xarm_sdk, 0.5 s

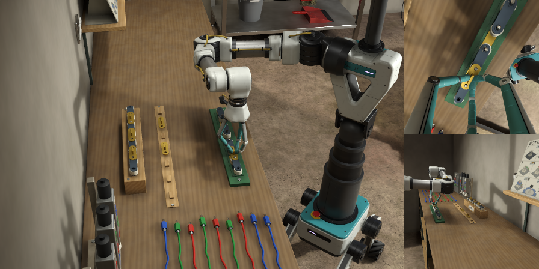R 470 -255 59, 0 -1 -100, -68 73 0, 1, tips 0 -10 198, 4 4 198, -4 4 198. Base. Camera 1628 475 1185, -63 -48 -61, -60 80 0
arm.set_servo_cartesian([469.8, -255.3, 59.1, -179.7, -0.2, -137.2])
arm.set_gripper_position(7)
arm.move_thumb(0.0, -9.8, 198.3)
arm.move_index(4.4, 3.9, 198.1)
arm.move_middle(-3.9, 4.0, 198.3)
base.move(0.0, 0.0, 0.0)

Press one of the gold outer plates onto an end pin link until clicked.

arm.set_servo_cartesian([469.3, -254.8, 64.5, -179.7, -0.1, -137.2])
arm.set_gripper_position(12)
arm.move_thumb(0.0, -11.2, 198.6)
arm.move_index(5.5, 4.7, 198.1)
arm.move_middle(-5.0, 4.8, 198.4)
base.move(0.2, 0.1, 0.0)
